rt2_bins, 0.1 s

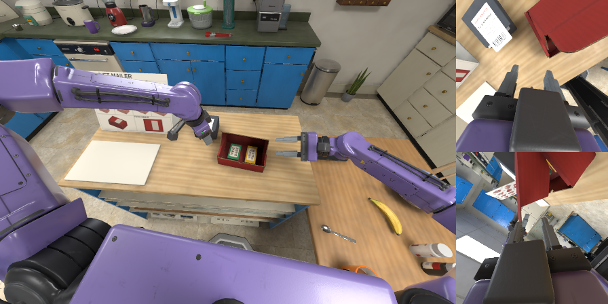R 485 -118 194, 7 94 -33, -64 -21 -74, 40. L 483 170 200, 25 -6 -97, -70 -70 -14, 55. Base. Head 10 56. Camera 120 13 655, 55 10 -83, 17 -98 0

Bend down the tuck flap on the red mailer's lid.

0 130 128 133 145 141 127 147 128 128 135 133 133 113 106 128 128 128 128 128
